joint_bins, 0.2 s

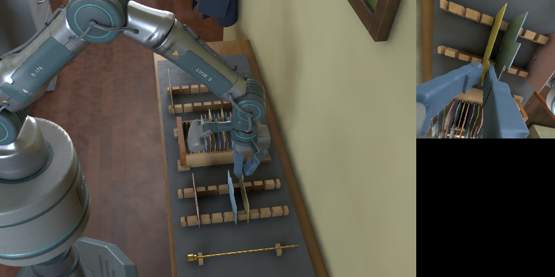R joints 18 39 93 0 48 -100, 592 -180 99, -2 0 -100, -99 13 2, 8. Torso joints 221. Base. Camera 305 -898 1041, 18 66 -73, 97 -26 1

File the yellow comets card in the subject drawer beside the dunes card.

128 131 126 128 127 128 25 128 128 128 128
